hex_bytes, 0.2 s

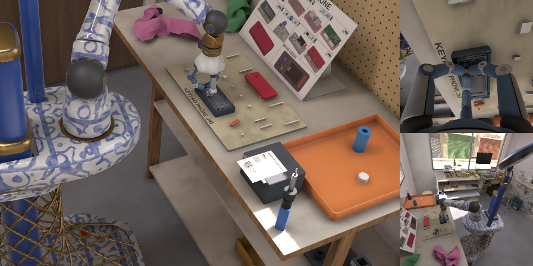R 152 1318 1621, 0 100 0, 98 0 -21, 8, tips 0 -13 133, 10 6 133, -10 6 133. Base. Camera 1351, 7 68 73, 100 -10 0

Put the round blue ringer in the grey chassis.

800800800800800800E6A8008008008158057FE7EC8057FF800800800
